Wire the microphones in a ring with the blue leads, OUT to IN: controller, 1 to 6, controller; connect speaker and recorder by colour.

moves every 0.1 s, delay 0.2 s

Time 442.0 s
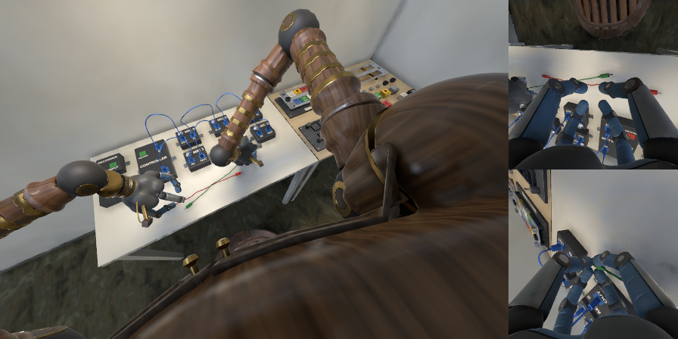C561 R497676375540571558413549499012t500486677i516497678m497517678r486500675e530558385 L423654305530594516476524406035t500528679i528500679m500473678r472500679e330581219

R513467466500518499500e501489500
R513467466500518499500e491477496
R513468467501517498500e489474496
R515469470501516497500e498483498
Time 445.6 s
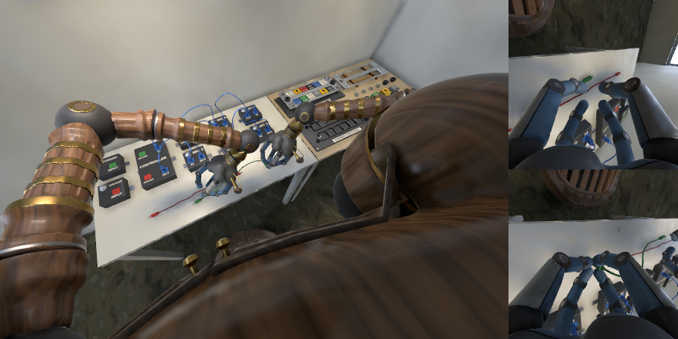C561 R515675355457587477412465532012t500486677i516497677m497517678r487500675e637575339 L448667318437569465491449415035t500528679i528500679m500473678r472500679e399577322

hold
R500499499
hold
hold
hold
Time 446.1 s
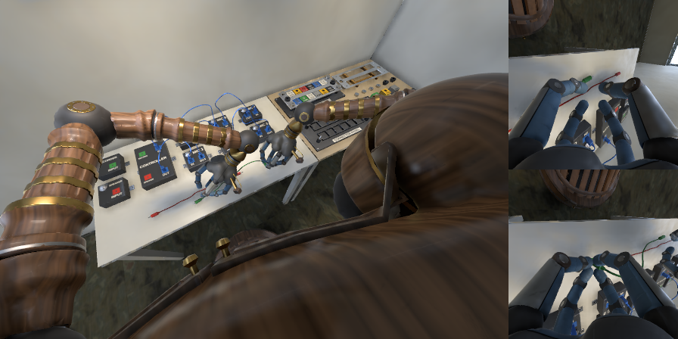C561 R515675355457587477412465532012t500486677i516497677m497517678r487500675e637575339 L448667318437569465491449415035t500528679i528500679m500473678r472500679e399577322

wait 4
L499500499
L496503497501499499500e499497500
L492508495501497498500e495493499
L485516492502495497500e488486497
L479521490503494495500e486481496
L478523489503494495500e480492492
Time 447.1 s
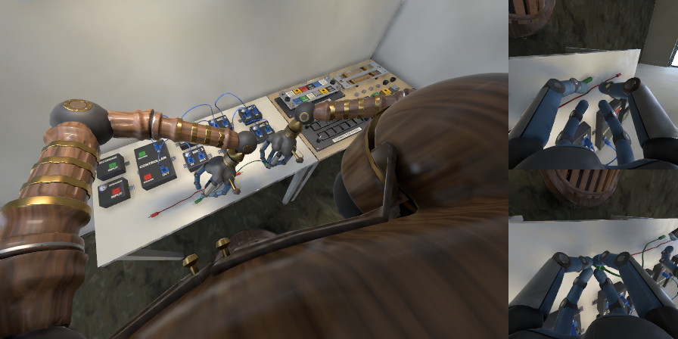C561 R515675355457587477412465532012t500486677i516497677m497517678r487500675e637575339 L446669317438570465492450414035t500528679i528500679m500473678r472500679e398576322

L480522490503494496500e477504489
L485518492502496497500
L491512494501498498500t500497500i498500500m500502500r503500500
R500499499 L496506497t500492500i492500500m500508500r509500500
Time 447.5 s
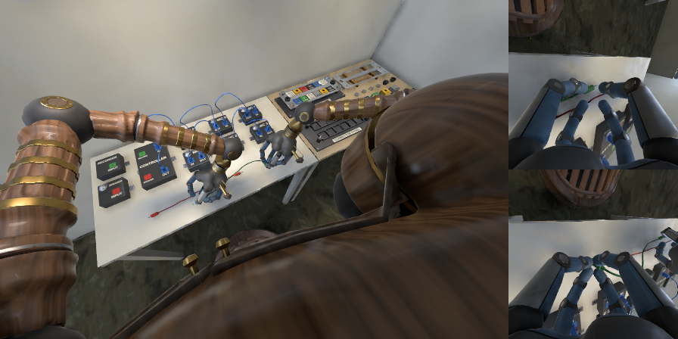C561 R515675355457587477412465532012t500486677i516497677m497517678r487500675e637575339 L438679313446575463497454411035t500528679i528500679m500473678r472500679e390572318

L498502498t500488500i488500500m500511500r512500500
L499501498t500497499i496500499m500504499r505500498
L500501498t500499500i499500500m500501500r503500499
L500501499t500499500i498500499m501502499r502500499
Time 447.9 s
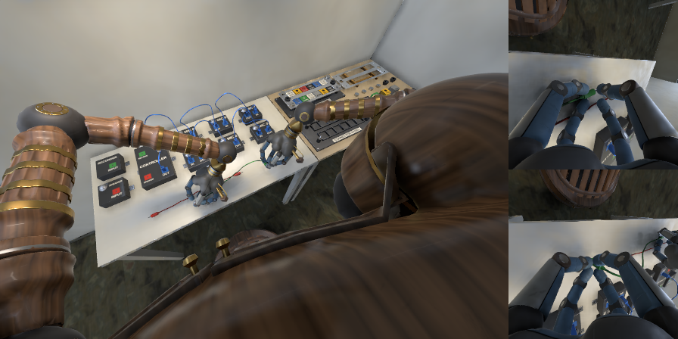C561 R515675355457587477412465532012t500486677i516497677m497517678r487500675e637575339 L436683312448576462498454411023t500521679i522500679m500478679r479500680e387574317

L500501499t500495499i493500498m501507498r506500499
L500501499t500493497i491500496m501509496r508500496
hold
L499497499i493498497r504500498
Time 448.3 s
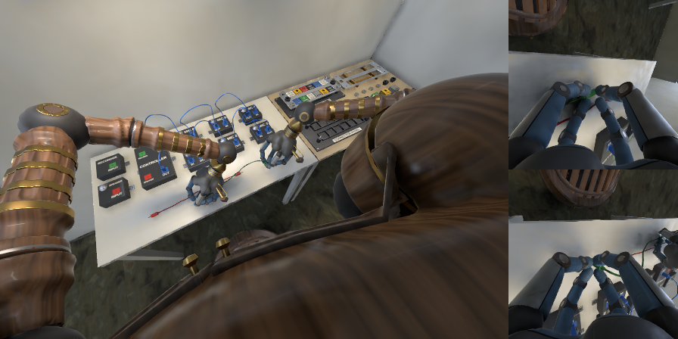C561 R515675355457587477412465532012t500486677i516497677m497517678r487500675e637575339 L436684312448576462498454411017t500518679i519501679m499481679r483500678e387575317

L499494499
L499491499
L500490498
L500492499t500502501i498497499m503502499r498500501
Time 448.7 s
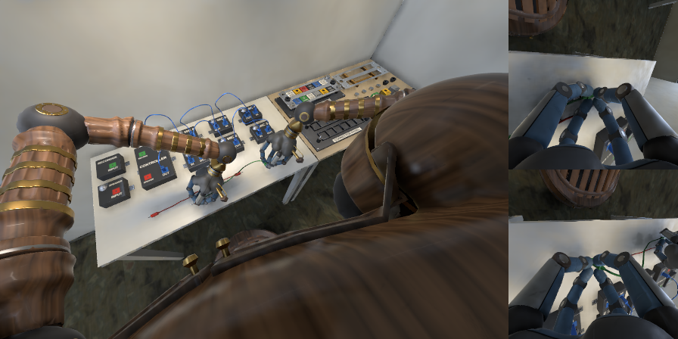C561 R515675355457587477412465532012t500486677i516497677m497517678r487500675e637575339 L435683312448576462498454411010t500513676i516503678m497483677r488500676e386574317

hold
Lt500501500i496497498m503504498r500499500
Lt500498499i494497497m503506497r502500499
L500499498
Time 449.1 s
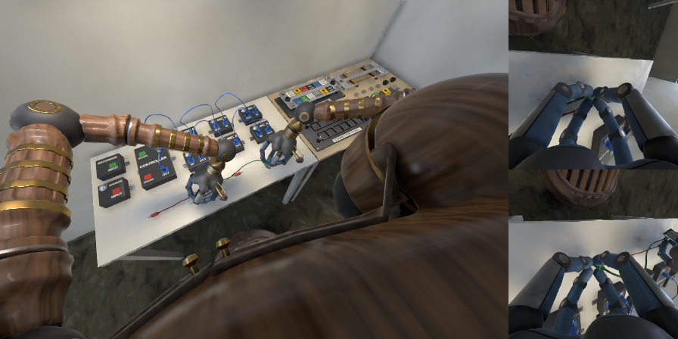C561 R515675355457587477412465532012t500486677i516497677m497517678r487500675e637575339 L435680312448577462497455411012t500515677i517503678m497483678r487500676e386572316

hold
Li495497497
hold
hold
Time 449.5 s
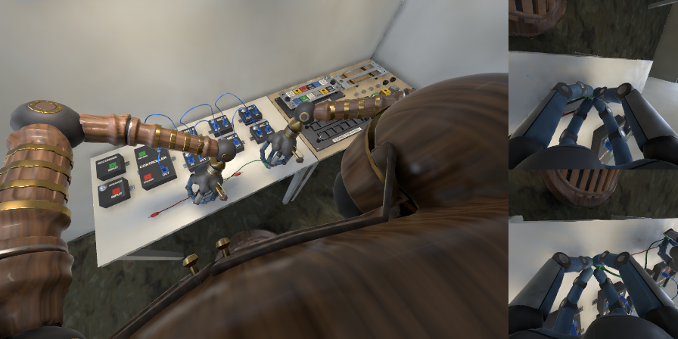C561 R515675355457587477412465532012t500486677i516497677m497517678r487500675e637575339 L436680312448576462498454411010t500513676i516503678m497483677r488500676e386572316

hold
R492498496500502500500e495501506 L493497498503499498500
R481496494501504501500e492503510 L484494496506499496500
R467494490502506501500e486508517 L473490494510498492500e460478474
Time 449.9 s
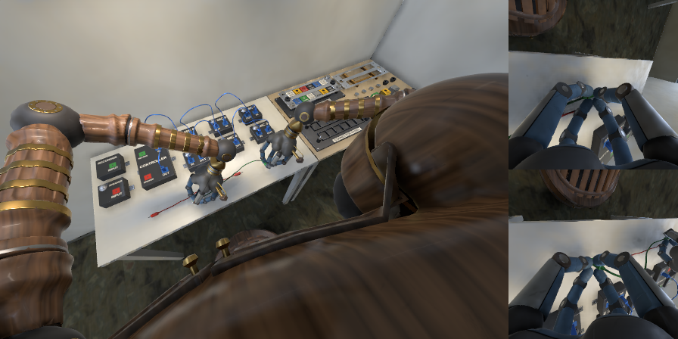C561 R515675355457587477412465532012t500486677i516497677m497517678r487500675e637575339 L436680312448576462498454411010t500513676i516503677m497483677r488500676e386572316

R457493486502508501500e479514522 L465487492513498490500e446472463
R453492485502509501500 L461486491515498489500e442471452
R453492485502510502500 L462486490515497488500e447465447
R455493486502509502500 L464487491513497489500e452467444
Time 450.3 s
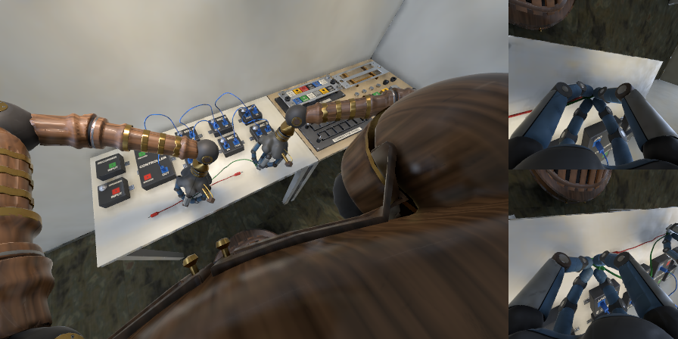C561 R502673351454587482416464540012t500486677i516497677m497517678r487500675e631578346 L425676310457586473496468405010t500513676i516503677m497483677r488500676e369563305

R458493487502509502500 L466487492512497490500e457475440
R459494487502509503500 L467489492512497490500
R460493487502508503500 L468489493513498490500
R460493487501508502500 L468489493512498490500
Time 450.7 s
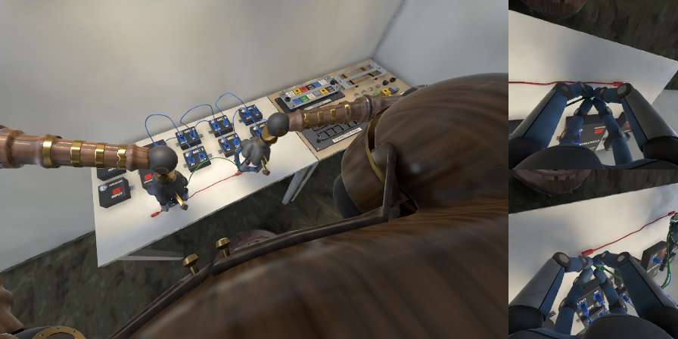C561 R484671347451587490421461548012t500486677i516497677m497517678r487500675e620591355 L412672308471595489496487401010t500513676i516503677m497483677r488500676e347550281

R459495487501508502500 L467491493511498489500e475488422
R457496486501508503500 L465493493512497489500e482491420
R456497486502507503500 L465495492512497490500e487495420
R452500485502507503500 L463499491511498490500e493499422
